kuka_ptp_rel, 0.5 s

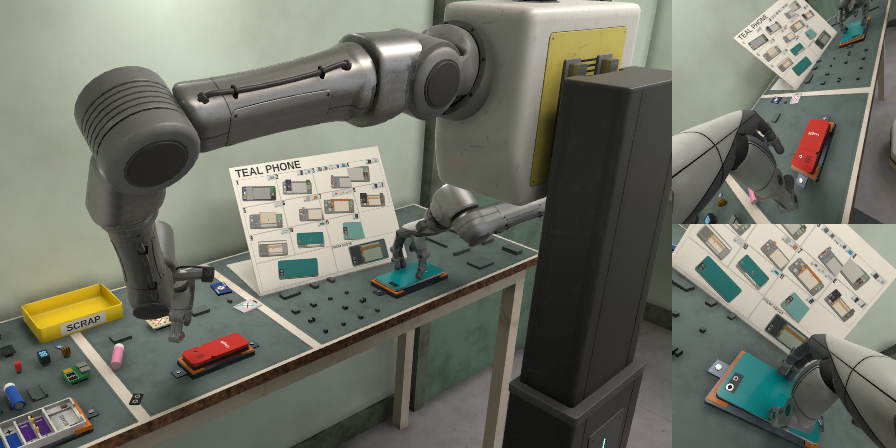R joints 12 41 -74 120 -17 -81 90, 401 -153 36, 2 0 -100, 99 -12 2, 47, tips 13 19 134, 26 83 136, 7 82 135, -11 44 71. L joints 7 90 -64 107 -22 5 80, 395 444 96, -1 0 -100, -77 64 0, 20, tips 15 -25 122, 17 -76 124, 7 -47 80, -11 -43 71. Torso joints 898. Base. Camera -518 901 697, 69 -62 -37, -66 -75 2

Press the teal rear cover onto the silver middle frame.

R: PTP_REL {A1 0.27, A2 -0.10, A3 -0.83, A4 -1.99, A5 -0.15, A6 1.61, A7 1.19}
R: GRIP(47.9)
L: PTP_REL {A1 0.71, A2 -0.02, A3 -0.68, A4 -0.16, A5 -0.05, A6 0.05, A7 0.25}
